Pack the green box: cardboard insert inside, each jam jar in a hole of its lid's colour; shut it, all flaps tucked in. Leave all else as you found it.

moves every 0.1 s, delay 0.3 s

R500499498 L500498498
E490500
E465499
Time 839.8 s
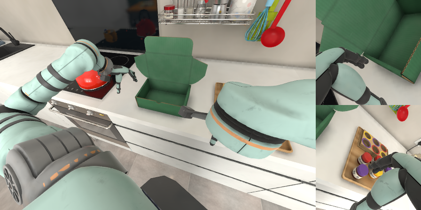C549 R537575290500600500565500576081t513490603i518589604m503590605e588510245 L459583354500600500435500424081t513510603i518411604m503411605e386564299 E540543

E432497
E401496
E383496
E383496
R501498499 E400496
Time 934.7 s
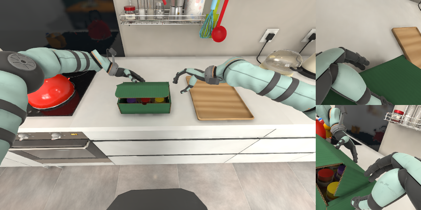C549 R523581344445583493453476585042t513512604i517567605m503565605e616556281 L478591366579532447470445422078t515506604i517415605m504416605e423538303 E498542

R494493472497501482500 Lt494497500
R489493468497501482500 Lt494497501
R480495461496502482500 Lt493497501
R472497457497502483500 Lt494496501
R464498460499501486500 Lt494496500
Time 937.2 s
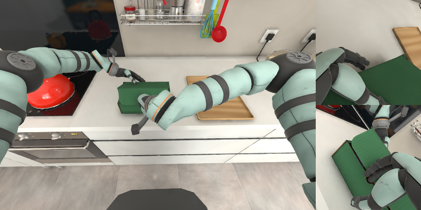C549 R487592321489597523458475587041t513512604i517567605m504564605e574542307 L478592366579533448471445422076t511505605i517415605m504416605e424537303 E498542

hold
Lt497500499
Rm499505500
L500501497504501501500
R500499499499500499500 L501501496507501501500t497500500
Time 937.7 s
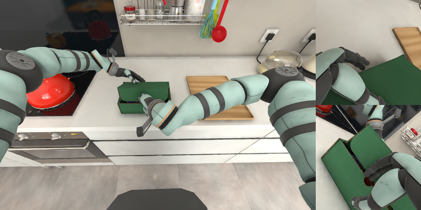C549 R487595327483592534460462583043t513512604i517567605m503568606e576549306 L478591366579533448471445422076t511505605i517415605m504416605e424537303 E498542

R500498498m499504499 L501502495508501501500
L501503495508501502500
R501497498499501500500m500503500 L502503495508501502500
R502497497 L502503496509500502500
R505493494499500499500 L501505496510500502500
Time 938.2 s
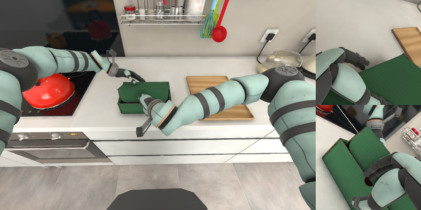C549 R487595326484593534459463583043t513512604i517567605m503569605e576548306 L478592365578537449470450418077t514505604i517415605m504416605e422536302 E498542

R510489492t500497500i501503500m499507500 L501507495510501502500t493499500
R518483493497500499500t500491500i501509500m499512499 L501507496509501502500t492499499
R526478495494500498500t500489500i500511500m500512499 L501507496508501502500
R531475498492500496500m501505500 L501507497508500502500
R533473501491500495500 L500506498508500501500
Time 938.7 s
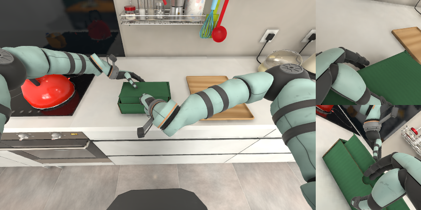C549 R489593324485593532459464584045t513511604i517567605m503571605e578546306 L478595364576547455471462412077t514506605i517415605m504416605e418534300 E498542

R534472502491500495500t500498500m500498501 L499503499506500500500
R534473503491500496500 L500503498t493498500
R530476503492500496500m500499500
R525479502493500496500 Lt490497500
R518485501495500497500
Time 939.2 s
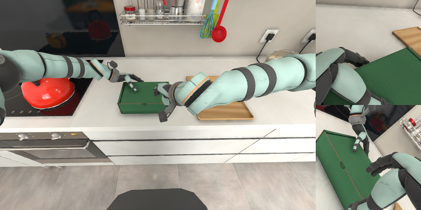C549 R506580323491598519457479588066t513500604i517578605m503580605e594532297 L478598364575554460471473408079t515507604i517415605m504416605e415534300 E498542

R512490501497500498500 Lt489496500
R506494500
Lt488496500
hold
Lt488495500
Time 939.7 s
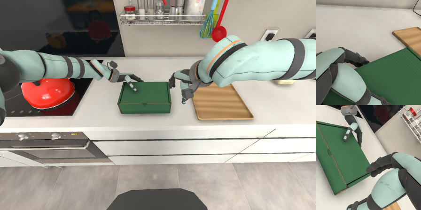C549 R518571324496600508456491590066t512500605i517578605m503579605e604525288 L478598364575554460471473408079t515507604i517415605m504416605e415534300 E498542

Lt487495500
hold
L498492499t487495499
L494473501t486495499
L485462499504500502500
L475465490508501506500t504502500
L468471482510501508500t510504501
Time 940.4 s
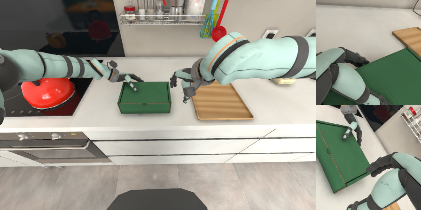C549 R519571324496600507456492590066t512500605i517578605m503579605e605525288 L478597364574554460471473408076t511505605i517415605m504416605e415533299 E498542

L464476477511501509500
L462480476512501510500t506502500
L462481476512501510500
L464482478510502509500
R500499499 L469485481509502508500
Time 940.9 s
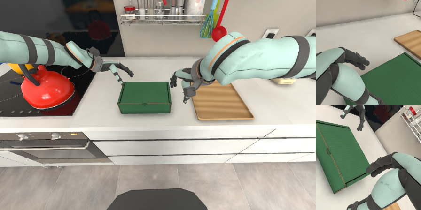C549 R519570324496600507456492590066t512500605i517578605m503579605e605525288 L462580358567568470473485405077t511505605i517415605m504416605e401514284 E498542

L476488485507501507500
L483491489505500505500
L491494493503500503500
L497497496
hold
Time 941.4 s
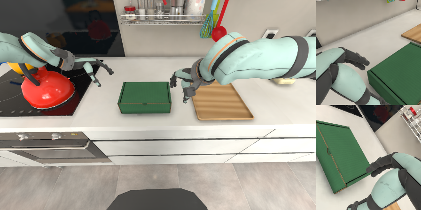C549 R519571324497600507456492590066t512500605i517578605m503579605e605525288 L446573349556581482473498404077t513506604i517415605m504416605e392508271 E498542

hold
hold
hold
hold
L501498499
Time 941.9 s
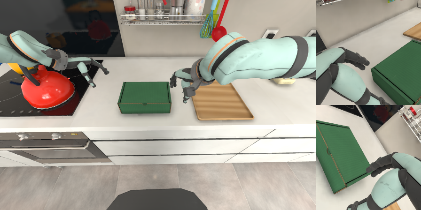C549 R519571324497600507456492590066t512500605i517578605m503579605e605525288 L443572347554583484473500404077t513506604i517415605m504416605e391507268 E498542

hold
hold
hold
hold
hold
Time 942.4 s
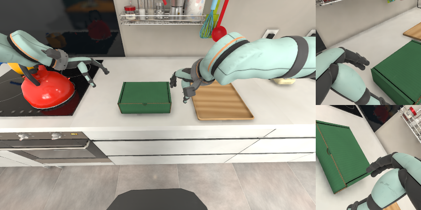C549 R519571324497600507456492590066t512500605i517578605m503579605e605525288 L443572347554583484473500404077t513506604i517415605m504416605e391507269 E498542

hold
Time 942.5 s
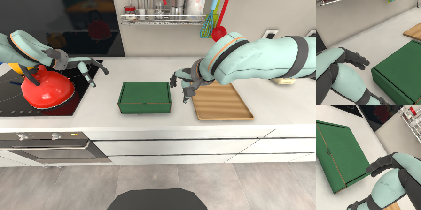C549 R519571324497600507456492590066t512500605i517578605m503579605e605525288 L443572347554583484473500404077t513506604i517415605m504416605e391507269 E498542

hold
hold
hold
hold
hold
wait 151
done
